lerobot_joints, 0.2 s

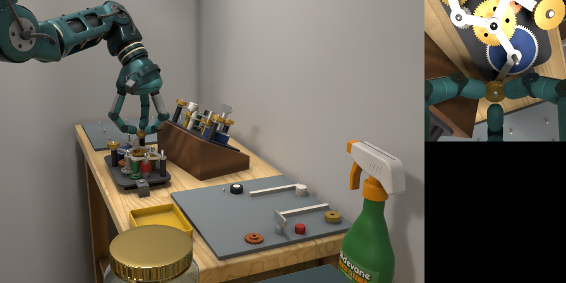R joints -61 10 88 -40 -98 -93, 314 277 66, 0 0 -100, -85 53 0, 22, tips 0 -20 137, 16 9 138, -17 10 137. Torso joints 791. Base. Camera 458 -701 379, 1 95 -32, 100 -1 1
{"j1.pos": -60.9, "j2.pos": 10.2, "j3.pos": 87.8, "j4.pos": -40.3, "j5.pos": -98.0, "j6.pos": -92.8, "grip.pos": 15, "thumb_x.pos": 0.0, "thumb_y.pos": -19.5, "thumb_z.pos": 137.4, "index_x.pos": 16.2, "index_y.pos": 9.3, "index_z.pos": 137.6, "middle_x.pos": -17.2, "middle_y.pos": 9.9, "middle_z.pos": 137.3, "t1.pos": 790.7, "forward.pos": 0.0, "left.pos": 0.0, "turn_left.pos": 0.0}

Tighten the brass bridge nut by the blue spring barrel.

{"j1.pos": -60.8, "j2.pos": 6.5, "j3.pos": 92.2, "j4.pos": -38.8, "j5.pos": -87.2, "j6.pos": -107.1, "grip.pos": 9, "thumb_x.pos": 0.0, "thumb_y.pos": -13.9, "thumb_z.pos": 136.6, "index_x.pos": 11.2, "index_y.pos": 6.9, "index_z.pos": 136.7, "middle_x.pos": -12.7, "middle_y.pos": 7.4, "middle_z.pos": 136.4, "t1.pos": 790.7, "forward.pos": 0.0, "left.pos": 0.0, "turn_left.pos": 0.0}
